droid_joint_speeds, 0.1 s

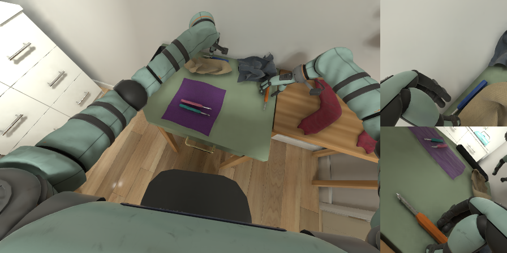R joints 57 58 -40 72 126 -83 -41, 582 -279 772, 0 0 -100, 21 98 0, 30, tips 13 17 105, 18 61 105, 4 60 105. L joints 76 14 -35 63 41 -76 56, 715 -12 861, 20 -5 -98, -95 23 -21, 24, tips 12 -21 105, 18 -57 106, 3 -58 106. Torso joints 165. Base. Camera 180 8 1253, 38 8 -92, 13 -99 -3

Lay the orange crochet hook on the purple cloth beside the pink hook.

[0.00, 0.00, 0.00, 0.00, 0.00, 0.00, 0.00, 0.75, 0.000, 0.025, 0.005, -0.002, -0.026, 0.000, 0.000, -0.025, 0.000, 0.00, 0.00, 0.00, 0.00, 0.00, 0.00, 0.00, 0.71, 0.000, 0.000, 0.000, 0.000, 0.000, 0.000, 0.000, 0.000, 0.000, 0.000, 0.000, 0.000, 0.00]
